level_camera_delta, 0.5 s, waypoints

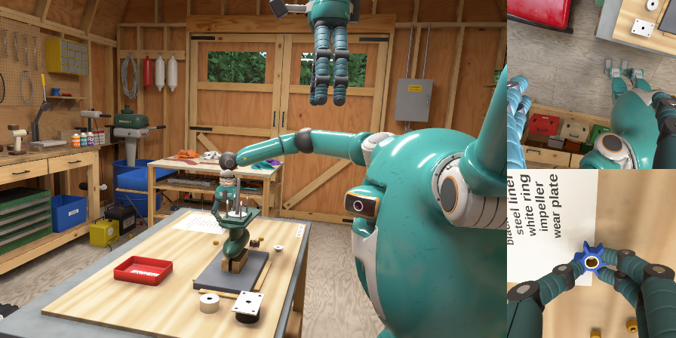R -85 443 1333, -2 100 -1, 99 2 -13, 12, tips 0 -15 145, 12 15 147, -12 13 146. L 98 -19 543, 0 100 0, 4 0 100, 126, tips 0 75 145, 12 -74 147, -12 -74 147. Base. Camera 485, 1 17 99, 100 -5 0

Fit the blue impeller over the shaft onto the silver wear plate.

R517360379500500500488t500526487i500479490m500481491 L500500500 B500500500
